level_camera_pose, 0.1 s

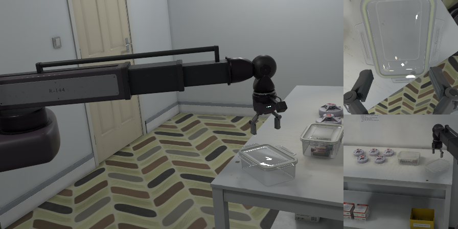R 239 440 1163, 0 100 0, -94 0 -35, 70. Camera 579, -3 29 96, 99 10 0
R560610541500600500406500465070

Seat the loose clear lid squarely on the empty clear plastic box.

done
